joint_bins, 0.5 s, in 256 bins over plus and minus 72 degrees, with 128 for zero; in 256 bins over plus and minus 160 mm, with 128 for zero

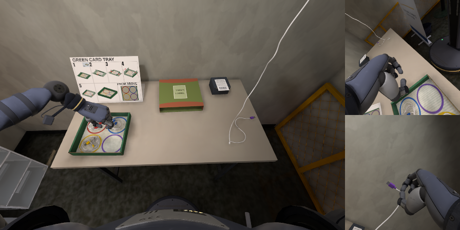R joints 105 72 -63 114 60 -62 43, 563 -319 1523, 69 5 -72, 72 5 69, 0, tips 18 39 106, 20 52 108, 7 44 65, -10 43 57, -22 42 52. L joints 60 67 -78 93 116 -67 -84, 447 301 1023, 0 0 -100, 14 99 0, 6, tips 17 -32 106, 18 -62 108, 6 -43 74, -10 -40 66, -21 -39 60. Torso joints 869. Base. Head 0 54. Camera 124 0 1570, 58 0 -81, 0 -100 0

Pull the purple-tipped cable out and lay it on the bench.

119 120 119 141 123 122 142 0 128 128 128 128 128 128 128 128 128 128 128 128 128 128 128 128 128 128 128 128 128 128 14 128 128 128 128 128 128 128 128 128 128 128 128 128 128 128 128 128 128 128 128 128
